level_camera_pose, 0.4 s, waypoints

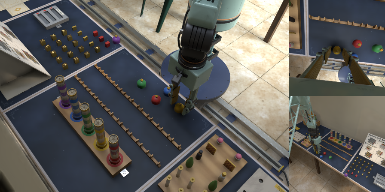R 179 856 623, 0 100 1, -66 0 75, 53. Base. Camera 896, 4 79 61, 100 -5 0
R545714406500600501434500575053 B500500500

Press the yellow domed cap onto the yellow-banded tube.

R545716406500600500434500575053
